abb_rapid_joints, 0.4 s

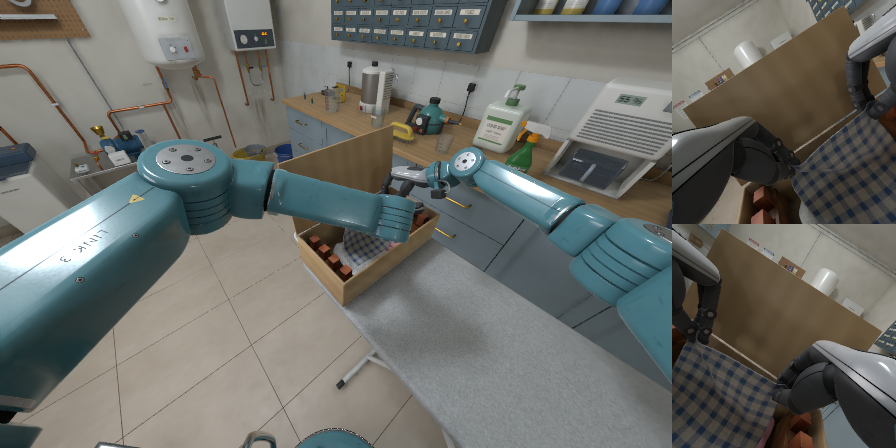R joints 83 24 -78 53 114 -42 -32, 667 -85 1015, 6 36 -93, 67 67 30, 0, tips 15 44 123, 21 54 125, 4 52 125. L joints 98 0 -107 85 45 -102 134, 563 19 1015, 36 6 -93, -67 -67 -30, 0, tips 15 -46 124, 27 -48 125, 4 -48 125. Torso joints 339. Base. Head 6 43. Camera 140 8 1400, 73 7 -68, 10 -99 0
T_ROB_R: MoveAbsJ [82.7,24.3,-78.2,52.9,113.5,-41.8,-32.5], vmax, fine, tool0;
T_ROB_R: g_MoveTo 0.0;
T_ROB_R: Set_thumb [15.1,44.0,122.7];
T_ROB_R: Set_index [20.9,54.4,125.0];
T_ROB_R: Set_middle [3.9,51.7,124.6];
T_ROB_L: MoveAbsJ [97.8,-0.3,-106.9,84.7,45.2,-101.7,133.8], vmax, fine, tool0;
T_ROB_L: g_MoveTo 0.0;
T_ROB_L: Set_thumb [15.0,-46.2,123.7];
T_ROB_L: Set_index [26.7,-47.9,124.9];
T_ROB_L: Set_middle [4.2,-48.3,124.8];
Set_torso [339.2];
Set_base [0.0,0.0,0.0];
Set_head [5.8,43.1];

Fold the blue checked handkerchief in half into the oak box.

T_ROB_R: MoveAbsJ [81.3,20.5,-76.9,47.1,117.2,-39.7,-39.0], vmax, fine, tool0;
T_ROB_R: Set_thumb [17.6,57.6,116.6];
T_ROB_R: Set_index [20.0,42.7,120.6];
T_ROB_R: Set_middle [4.4,46.9,122.2];
T_ROB_L: MoveAbsJ [97.0,0.1,-109.6,83.3,42.2,-100.6,133.8], vmax, fine, tool0;
T_ROB_L: g_MoveTo 0.1;
T_ROB_L: Set_thumb [16.9,-63.6,115.4];
T_ROB_L: Set_index [19.8,-36.2,120.1];
T_ROB_L: Set_middle [4.8,-41.9,121.5];
Set_torso [334.0];
